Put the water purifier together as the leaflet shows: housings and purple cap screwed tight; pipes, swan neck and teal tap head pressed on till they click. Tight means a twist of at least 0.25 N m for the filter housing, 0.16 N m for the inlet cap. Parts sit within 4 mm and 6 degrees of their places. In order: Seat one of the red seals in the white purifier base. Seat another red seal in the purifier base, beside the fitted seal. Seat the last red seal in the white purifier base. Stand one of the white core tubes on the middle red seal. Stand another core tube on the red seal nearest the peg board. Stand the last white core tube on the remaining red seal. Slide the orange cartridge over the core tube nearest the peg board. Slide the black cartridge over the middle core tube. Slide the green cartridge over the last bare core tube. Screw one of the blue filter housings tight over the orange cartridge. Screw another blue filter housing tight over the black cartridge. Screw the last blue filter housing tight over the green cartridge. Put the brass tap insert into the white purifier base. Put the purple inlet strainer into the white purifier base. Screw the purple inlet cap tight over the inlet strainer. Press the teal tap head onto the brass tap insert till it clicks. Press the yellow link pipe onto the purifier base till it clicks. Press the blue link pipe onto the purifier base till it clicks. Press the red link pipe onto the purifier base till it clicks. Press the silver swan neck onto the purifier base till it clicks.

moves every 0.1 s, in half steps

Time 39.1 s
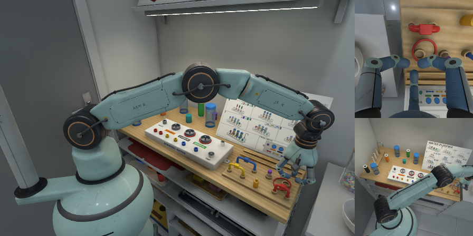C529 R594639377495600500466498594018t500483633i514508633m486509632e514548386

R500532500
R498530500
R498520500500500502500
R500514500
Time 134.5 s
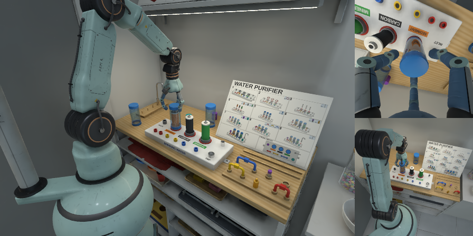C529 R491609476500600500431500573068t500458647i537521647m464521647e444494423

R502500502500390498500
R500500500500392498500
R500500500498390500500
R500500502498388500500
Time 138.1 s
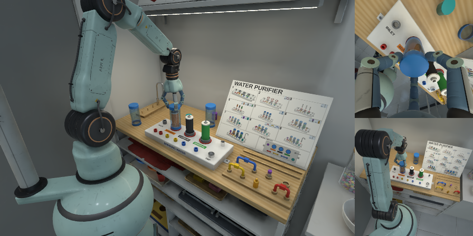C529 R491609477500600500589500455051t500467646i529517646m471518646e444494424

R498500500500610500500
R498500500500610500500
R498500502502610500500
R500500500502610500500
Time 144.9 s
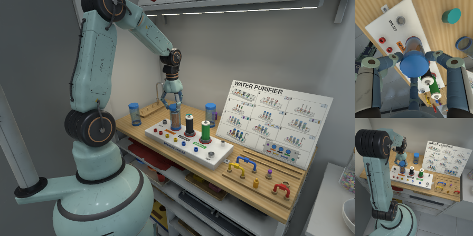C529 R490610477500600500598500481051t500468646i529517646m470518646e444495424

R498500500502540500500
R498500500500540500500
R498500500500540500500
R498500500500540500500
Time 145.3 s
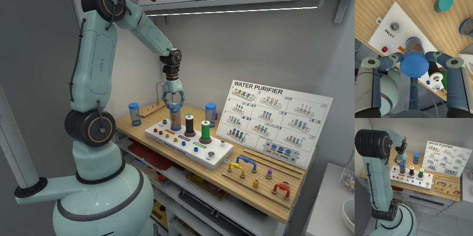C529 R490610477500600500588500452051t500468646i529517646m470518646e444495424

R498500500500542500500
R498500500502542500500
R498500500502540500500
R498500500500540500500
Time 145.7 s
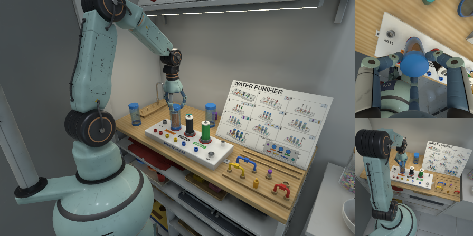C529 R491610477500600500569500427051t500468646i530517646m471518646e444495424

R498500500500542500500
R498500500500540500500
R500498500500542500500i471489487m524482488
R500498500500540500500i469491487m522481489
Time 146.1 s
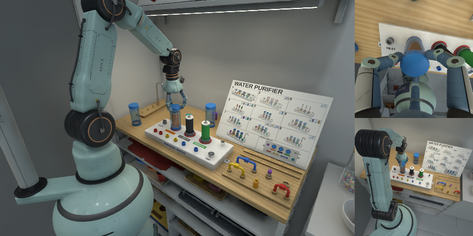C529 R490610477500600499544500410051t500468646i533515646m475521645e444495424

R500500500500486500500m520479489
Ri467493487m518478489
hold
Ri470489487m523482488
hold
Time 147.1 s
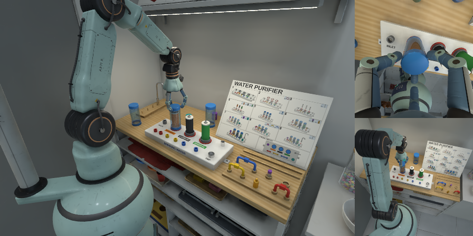C529 R490607477500600499553500415058t500464646i533519647m469519646e444494424

R486458507500470500500t500481500i517510499m483509500
R475464515500450500500m485507500
R458474524500432500500t500489500i509505499m490505500
R449488531500422500500i502501500
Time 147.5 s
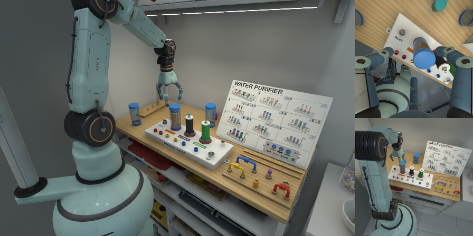C529 R483600481500600500584500445091t500447646i548527646m454527646e439492421

R449496531500416500500
R449502529500414500500
R447506528500414500500
R448508526500414500500
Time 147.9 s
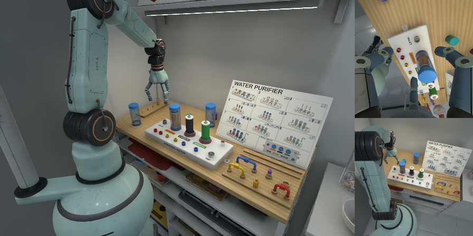C529 R472601487501600500600499507092t500447646i547527646m454527646e436492422

R448508526500414502500
R448510526500414502500
R448512526500414500500
R446512526500414500500
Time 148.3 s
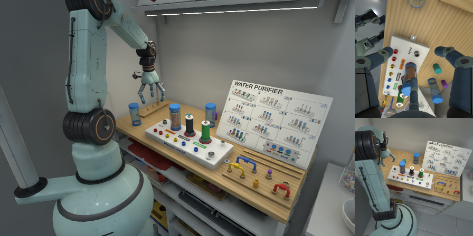C529 R460603493501600499574500567091t500447646i547527646m454527646e434493424

R445510528500416500500
R445512530500418500500
R441514529500418502500
R437514530502420502500
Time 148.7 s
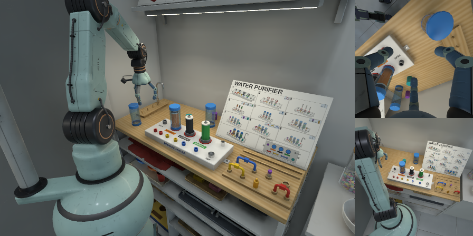C529 R448606500500600499520501598091t500447646i547527646m454527646e431495428

R434514534502426500500
R434514534500434500500
R439514531500450500500
R448512526500466500500
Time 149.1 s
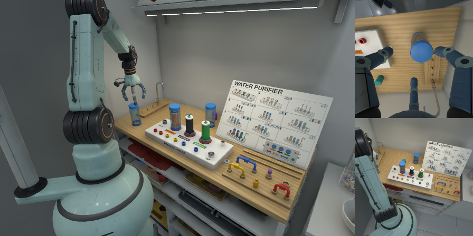C529 R434609507501600500475500597091t500447646i547527646m454527646e427497434

R464508517500482502500
R480504510502490502500
hold
hold
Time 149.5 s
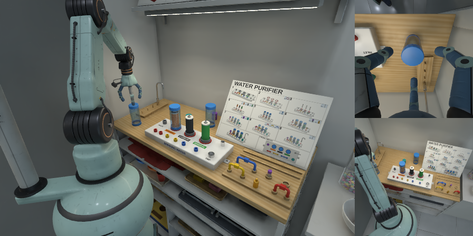C529 R430610509500600500469500595091t500447646i547527646m454527646e426498436

hold
hold
R500508500t500505500i495497500m504497500
R502516498
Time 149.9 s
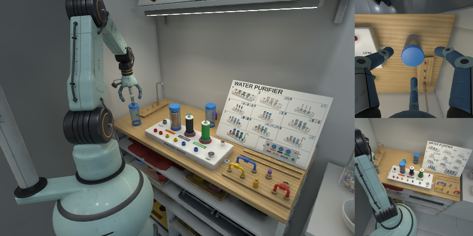C529 R430611509500600500469500595088t500449646i545526646m455526646e426499436

R504524499t500505500m504497500
R504530501498500500500t500505500i495498500m504497500
R502528500t500505500i496498500m504498500
R500524500t500505500i496498500m504498500
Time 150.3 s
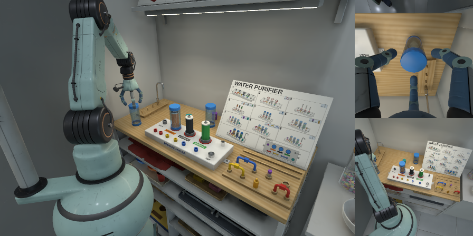C529 R431617509500600499469501595076t500455646i540523646m460523646e426501439

R500520500t500505500i496497500m504498500
R500514500t500505500i496497500m504498500
Rt500505500i496497500m504498500
Rt500505500i496498500m504498500
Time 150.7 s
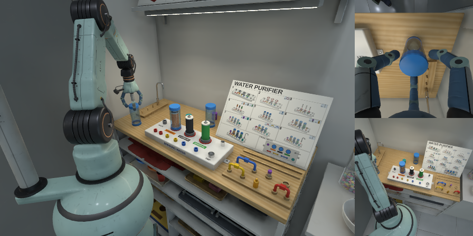C529 R431619509500600499469501595066t500461646i536520646m464521646e426502441

Rt500505500i496498500m504498500
Rt500505500i496498500m504498500
Rt500504500i496498500m504497500
Rt500505500i496498500m504497500
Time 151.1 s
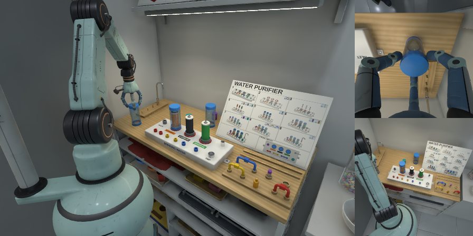C529 R431619508500600499469501595056t500466646i532518647m468518647e426502441

Rt500499500i496498500m504497500
R500498500t500501500i499499500m501499500
R502488498t500509497i489493496m511494496
R507476493t500519494i479488492m521489492
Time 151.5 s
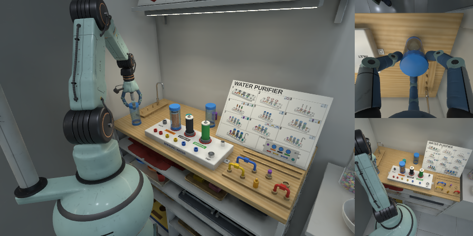C529 R431617508500600499469501595053t500467646i530517646m470517646e426501440

R521460476t500523491i472484487m528485487
R540448455
R558444436
R573446423
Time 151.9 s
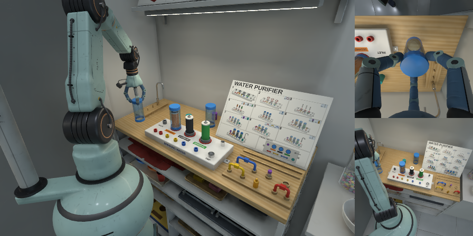C529 R441606497500600500469500595051t500468646i530517646m470517646e428495429

R580446416
R580450416
R580452416
R582452418498500498500
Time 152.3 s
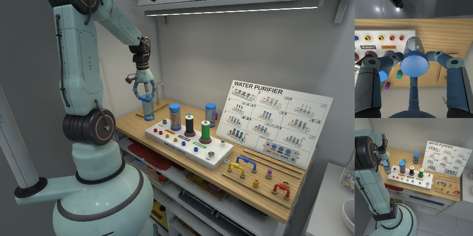C529 R459595479499600500469499595051t500468646i530517646m470517646e429488411

R583452421
R587454422
R594456429
R602458441
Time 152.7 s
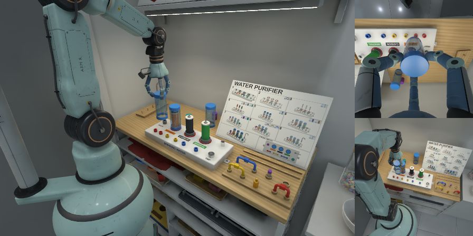C529 R478585462499600501469499595051t500468646i530517646m470517646e426486402

R612464461
R614474482
R606486499
R586498509
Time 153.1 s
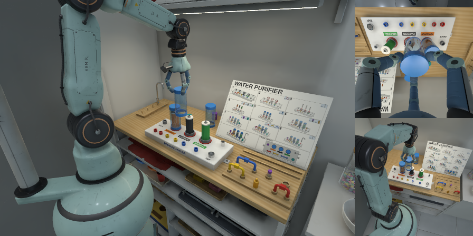C529 R501580459499600500469499595051t500468646i530517646m470517646e435488408

R559504512
R537506509
hold
R506500501
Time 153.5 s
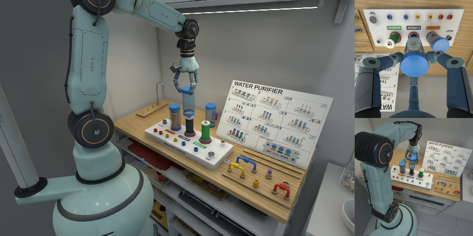C529 R508581460499600500469500595051t500468646i530517646m470517646e441490412

hold
hold
R500508502
R502518502
R502532502
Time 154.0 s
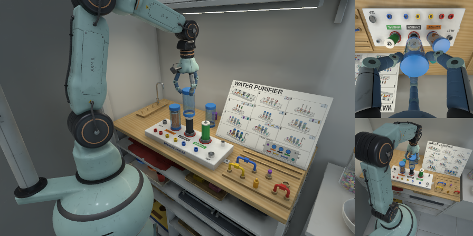C529 R508583460500600500469500595051t500468646i530517646m470517646e442490412

R502544500
R500558500
R500562500
R500556500
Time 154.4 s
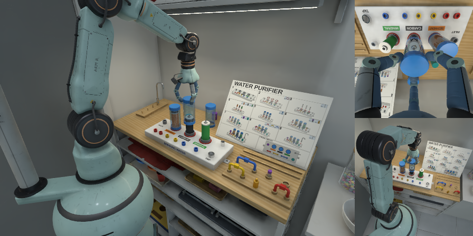C529 R508595461500600500469500595051t500468646i530517646m470517646e446492416

R500542500
R500526500500500498500
R500514500
R500504500
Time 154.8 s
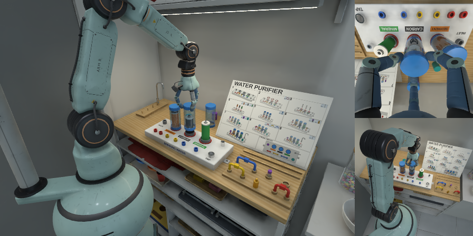C529 R508602461500600500469500595051t500468646i530517646m470517646e448493417

hold
hold
R498506500
R496512499
R496516499
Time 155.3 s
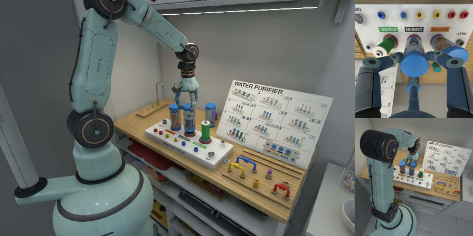C529 R508603460500600500469500595051t500468646i530517646m470517646e448493418

R498518500
R500516500
R500514500
R500510500
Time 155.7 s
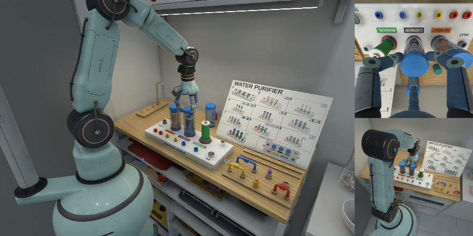C529 R508607460500600500469500595051t500468646i530517646m470517646e449494419

R500506500
hold
hold
R500500500
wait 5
Rm528487488
hold
R500500500500502500500
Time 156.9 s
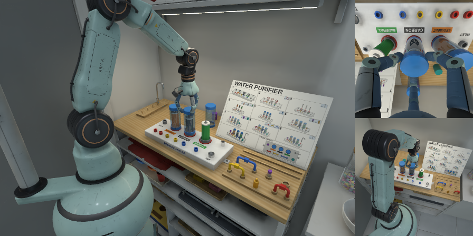C529 R508607460500600500469500595051t500468646i529517646m470517646e450494419

R498500500500510500500
R496502499500522500500
R496502501500540502500
R496502501500558502500
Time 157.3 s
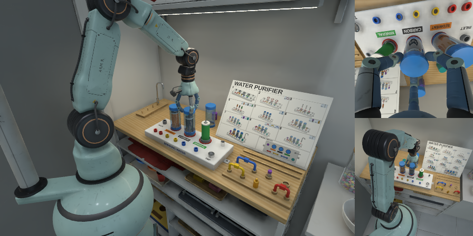C529 R508607460500600500486500599051t500468646i529517646m470517646e450494419

R496502499500582500500
R496502501500600500500
R498502502500606500500
R498502502502608500500
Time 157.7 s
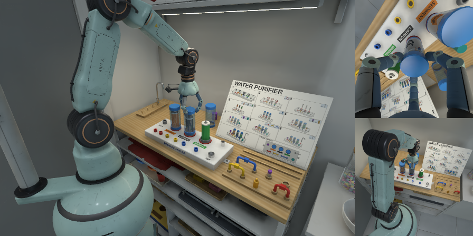C529 R508607460500600499552500585051t500468646i529517646m470517646e450494419

R498502502502610502500
R498502502502608502500
R498502502500610500500
R498502502500608500500
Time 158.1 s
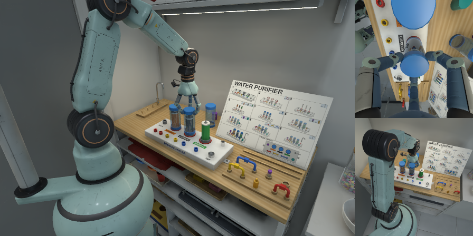C529 R508608461500600500598500519051t500469646i530517646m470518646e450494419

R500502500502610502500t500519493m527485487
R500502500502608502500
R500502500500608500500
R500502500500608500500
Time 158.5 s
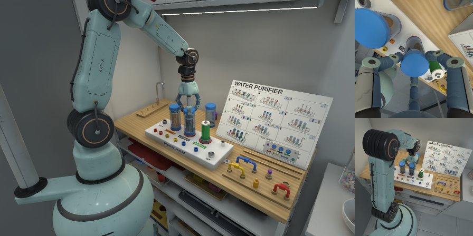C529 R508608461500600499581500441051t500468646i530516646m471518646e450494420

R500502500502606500500
R500502500502606500500
R498502500500608502500i472487487m526485488
R498502500500606502500
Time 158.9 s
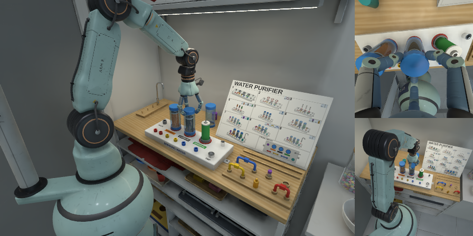C529 R508608461500600500512500401051t500468646i531516646m471518645e450494420

R500502498500608500500
R498502498502604500500
R498502498502584500500
R498502498500562500500i471487488m525485489
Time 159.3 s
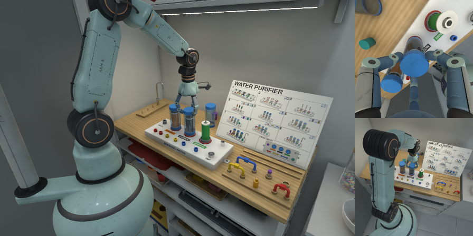C529 R508608461500600500442500419051t500468646i530516646m471517645e450494420

R498502500500534500500
hold
hold
R500500500500500500500
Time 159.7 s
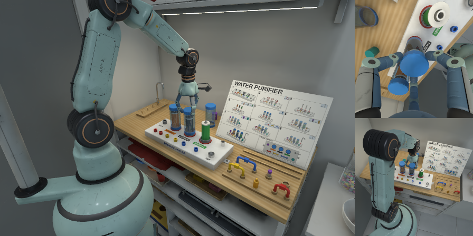C529 R508608461500600500430500429051t500468646i530516646m471517646e450494420

hold
hold
hold
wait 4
R498500500500498500500t500519493i474489489m524487490
